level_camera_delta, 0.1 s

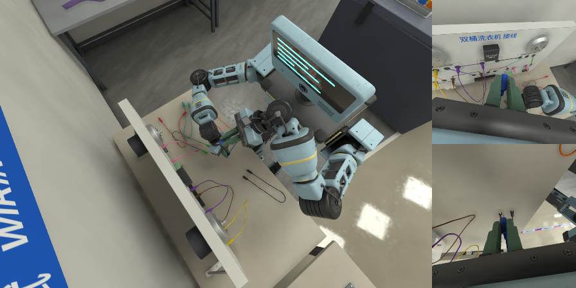R 49 989 340, 43 86 -27, 52 0 85, 12. L 24 612 257, -73 66 -16, -20 1 98, 12. Base. Camera 1133, -1 93 37, 100 1 0

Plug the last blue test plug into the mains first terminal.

R500480507509483517489 L511536464501488499488 B500500500
